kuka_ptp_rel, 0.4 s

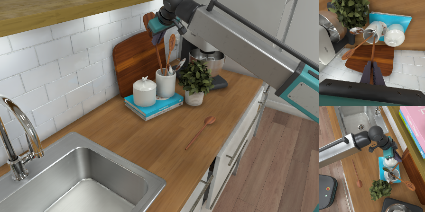R joints -25 111 329 -24 -76 13, 943 302 340, 66 -12 -74, -8 97 -24, 10. Torso joints 619. Camera 7 829 692, 72 -43 -55, -50 -87 3

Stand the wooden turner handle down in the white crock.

PTP_REL {A1 -0.01, A2 -0.57, A3 -1.4, A4 0.04, A5 0.02, A6 0.05}
GRIP(1.0)
